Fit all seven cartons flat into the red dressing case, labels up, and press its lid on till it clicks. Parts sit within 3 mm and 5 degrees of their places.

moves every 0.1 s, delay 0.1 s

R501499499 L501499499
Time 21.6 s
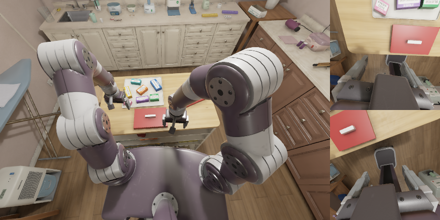C559 R513654319501600499600499494094e532537289 L432663353500600499600500493094e442547315 E504559

B500500503
B501501509
B501501519
B502502529
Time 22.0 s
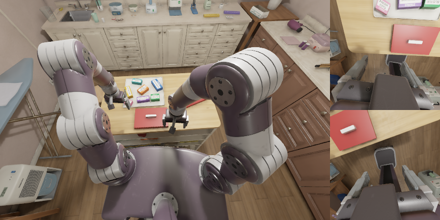C559 R513654319501600499600499494094e531537289 L432662353500600499600500493094e442548315 E504559

B503503539
B504504547
B504504555
B504504562
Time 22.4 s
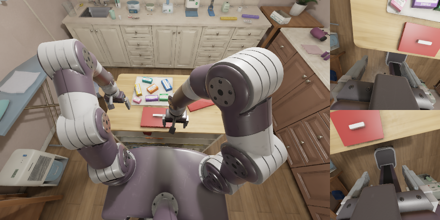C559 R513654319501600499600499494094e533537288 L432663353500600499600500493094e444548316 E504559

B504505569
B505506574
L500499498 B505506578
B505506581
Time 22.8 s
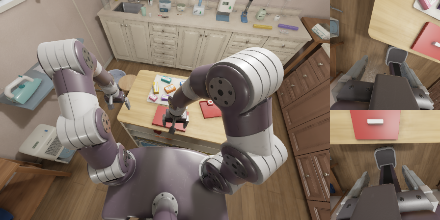C559 R513654319501600499600499494094e533537288 L432662353500600499600500493094e444547316 E504559

B505506583
B506506583
B506506583
B505506581
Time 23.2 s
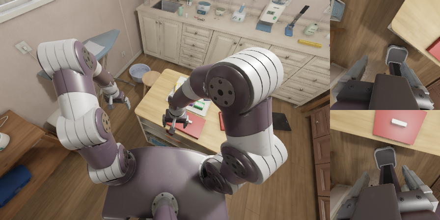C559 R513654319501600499600499494094e532537289 L432663353500600499600500493094e442547315 E504559

B505506578
B505505575
B504505569
B504505563
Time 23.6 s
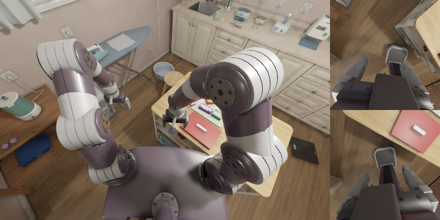C559 R513654319501600499600499494094e533537288 L433663353500600499600500493094e445547316 E504559

B504504555
B503503548
B503503540
B502502530
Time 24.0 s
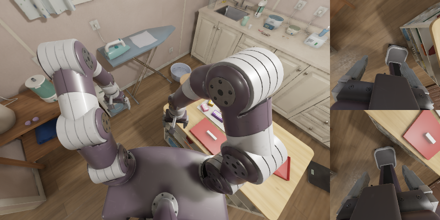C559 R513654319501600499600499494094e532537289 L433663353500600499600500493094e442547315 E504559

B502501520
B501501510
B501500507
B501498513
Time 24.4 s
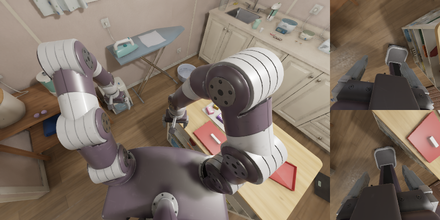C559 R513654319501600499600499494094e532537289 L433663353500600499600500493094e443547315 E504559

B503496525
B506494537
B508492549
B510490559
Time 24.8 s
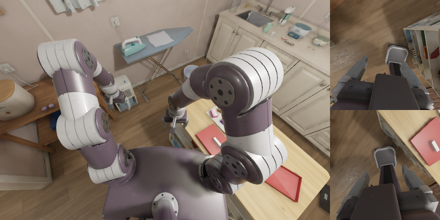C559 R513654319501600499600499494094e532537289 L433662353500600499600500493094e443547315 E504559

B511489567
B512488572
B512488577
B512488579
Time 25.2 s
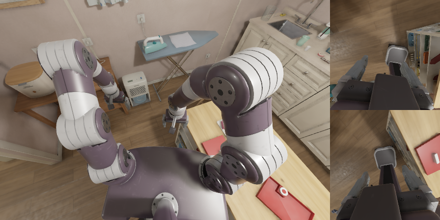C559 R513654319501600499600499494094e532537289 L432663353500600499600500493094e442547315 E504559

B512488578
B512488575
B512489571
B510490564
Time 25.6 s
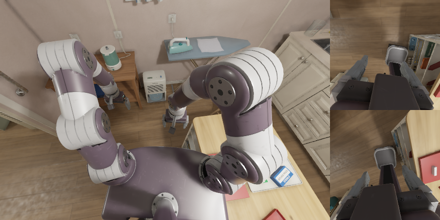C559 R513654319501600499600499494094e532537288 L432663353500600499600500493094e443547316 E504559

B509491555
B507493545
B505495534
B503497521
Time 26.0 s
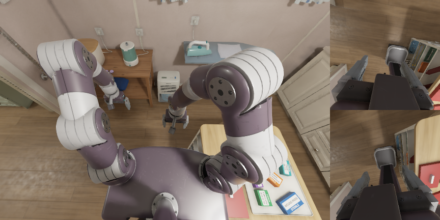C559 R513654319501600499600499494094e532537288 L432662353500600499600500493094e443547315 E504559

hold
hold
B500500500
E493500
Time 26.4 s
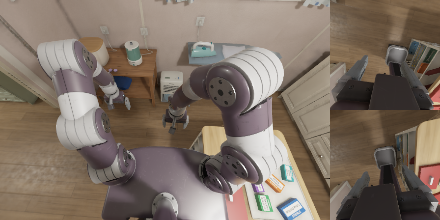C559 R513654319501600499600499494094e532537289 L432663353500600499600500493094e442547315 E504559

E473501
E444502
E412503
E383503
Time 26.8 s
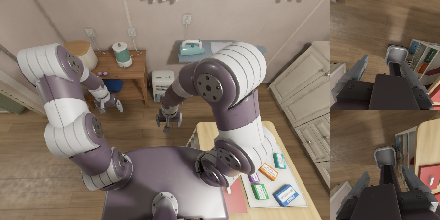C559 R501654320501600499600499507094e524537293 L417662343500600499600500507094e432547307 E496559

E360504
E344504
E337505
E340505
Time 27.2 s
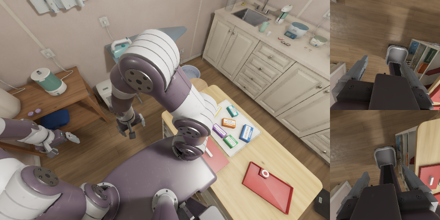C560 R454654307501600500579499561094e488537297 L371662280501600500580500561094e404547258 E462560

E352504
E372504
E400503
E433502
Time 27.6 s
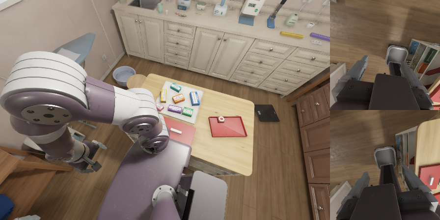C561 R421654268501600501529499596094e455537279 L369662198501600500530500595094e409547198 E427561

hold
hold
hold
hold
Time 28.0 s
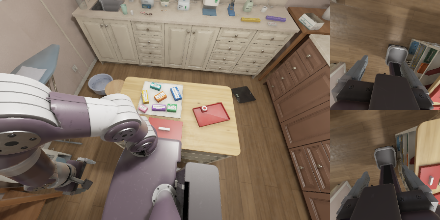C561 R416654254501600501512499599094e448536271 L378662176501600500513500599094e416547183 E417562

hold
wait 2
R494504507500500500463
R485509514500501501500
R476515523500502501500
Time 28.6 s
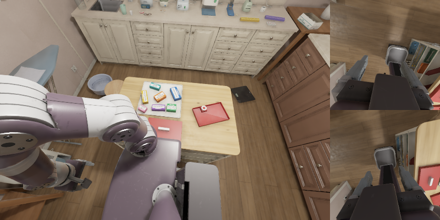C561 R413656256501600501513499599057e444538272 L378662176501600500513500599094e416547183 E417562

R469520531500502501500
R467522538500502501500
R469522543500502501500
R472521546501502501500
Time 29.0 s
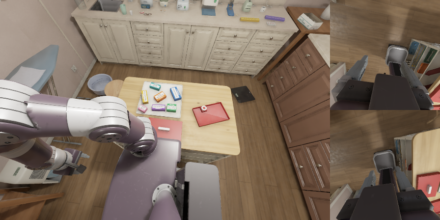C561 R402664268501600500515500599057e435543275 L378662176501600500513500599094e417547183 E417562

R475521548501502501500
R478521550501502501500
R481520552501503501500
R485519554
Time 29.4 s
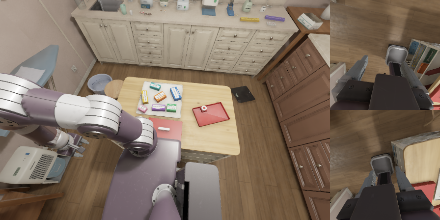C561 R391673288501600499518500598057e423551286 L378662175501600500513500599094e417547183 E417562

R489518555501502501500
R493517556501502501500
R496516557501502501500
R499515557501502501500
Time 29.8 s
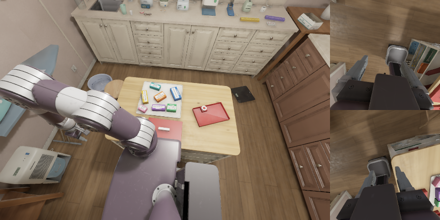C561 R386681313501600499522501598057e417562305 L378662175501600500513500599094e417547183 E417562

R502514557502502501500
R506514556502502500500
R510513556501502500500
R514512556501502500500
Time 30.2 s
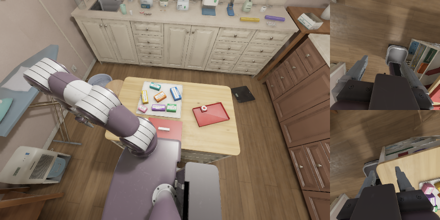C561 R388688336501600499525501597057e418569320 L378662175501600500513500599094e417547183 E417562

R517511556501502501500
R519510554502502501500
R522509553502502500500
R526509552
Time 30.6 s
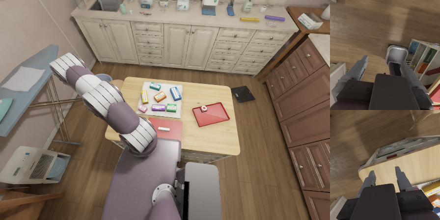C561 R395693358500600499527501596057e424576334 L378662175501600500513500599094e417547183 E417562

R529508551501502500500
R532507549
R535506547501502500500
R537505545
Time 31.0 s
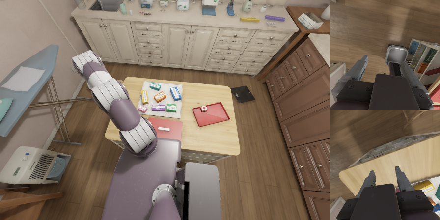C561 R407696379500600499530501595057e433583346 L378662175501600500513500599094e417547182 E417562

R540505543501501499500
R542504541501502499500
R544503539
R546502536501502500500
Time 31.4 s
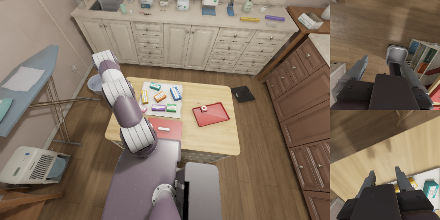C561 R422698394500600499532501595057e441587353 L378662175501600500513500599094e417547182 E417562

R548502535
R550501532
R551500529501501499500
R552499527501502499500
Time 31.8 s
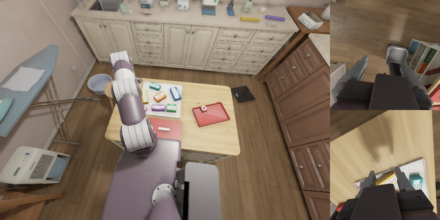C561 R441700408500600499533501594057e454593360 L378662175501600500513500599094e416547182 E417562

R553499525501502500500
R555499521501502500500
R556499519
R552499515501501499500
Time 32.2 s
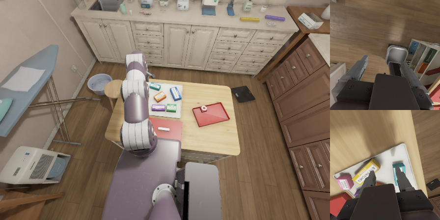C561 R465700420499600500536501593057e471600364 L378662175501600500513500599094e416547182 E417562

R546498512
R535498508500501499500
R523499505
R512499501
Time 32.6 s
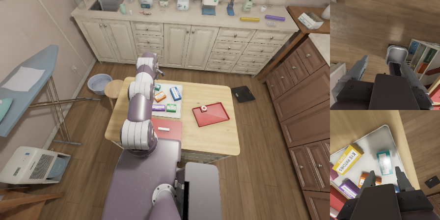C561 R480700424500600499537501593057e478604365 L378662175501600500513500599094e416547182 E417562

hold
hold
hold
R500499499
hold
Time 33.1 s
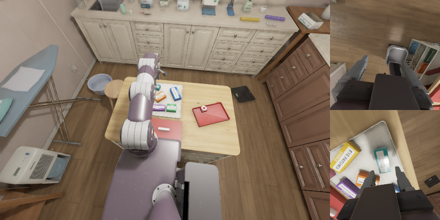C561 R481700424500600500537500593057e479605365 L378662175501600500513500599094e416547182 E417562

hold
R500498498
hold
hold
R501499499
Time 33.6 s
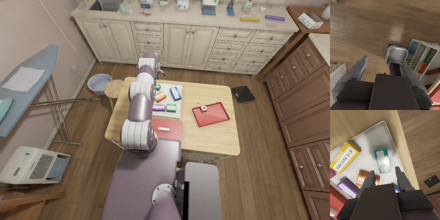C561 R481700424500600500537500593057e479605365 L378662175501600500513500599094e416547182 E417562

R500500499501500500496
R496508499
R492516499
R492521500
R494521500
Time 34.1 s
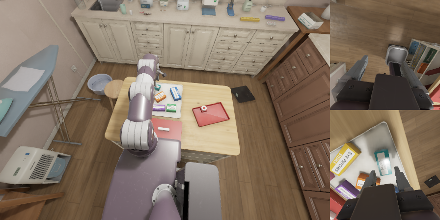C561 R479704424500600500537500593053e478611365 L378662175501600500513500599094e416547182 E417562

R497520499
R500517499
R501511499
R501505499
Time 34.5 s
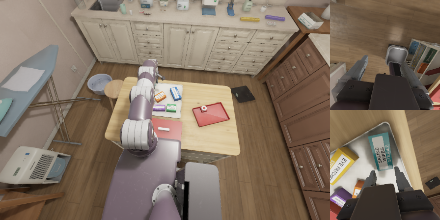C561 R478712424500600500537500593053e477618364 L378662175501600500513500599094e416547182 E417562

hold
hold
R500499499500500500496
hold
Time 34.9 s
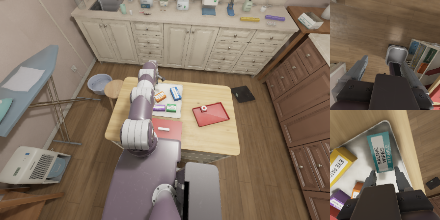C561 R478714424500600500537500593053e477621364 L378662175501600500513500599094e416547182 E417562

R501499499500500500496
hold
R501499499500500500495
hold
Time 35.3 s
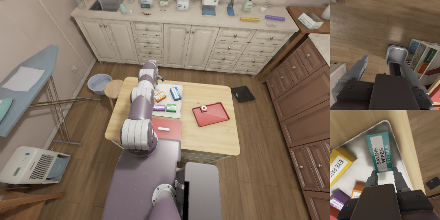C561 R478714424500600500537500593043e478621364 L378662175501600500513500599094e416547182 E417562

hold
hold
R500488498
R501477497
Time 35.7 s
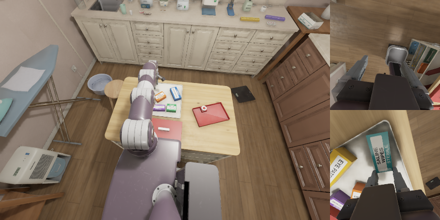C561 R478714424500600500537500593043e478621364 L378662175501600500513500599094e416547182 E417562

R509465494500497500500
R519462487500494500500
R532470479500491500500
R543483471500489500500
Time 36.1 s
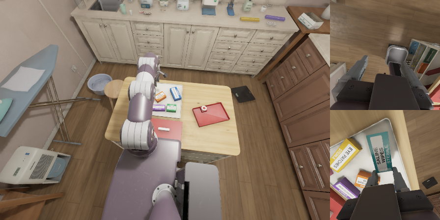C561 R485699419500600501530499595043e482599364 L378662175501600500513500599094e416547182 E417562

R549493468499489500500
R550497468499489500500
R550499468499488500500
R550500467500488499500
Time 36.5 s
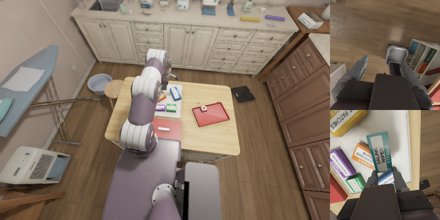C561 R503698408500600501516500599043e491591361 L378662175501600500513500599094e416547182 E417562

R550499467500488499500
R550499467500488499500
R550499467499489499500
R549499468499489499500
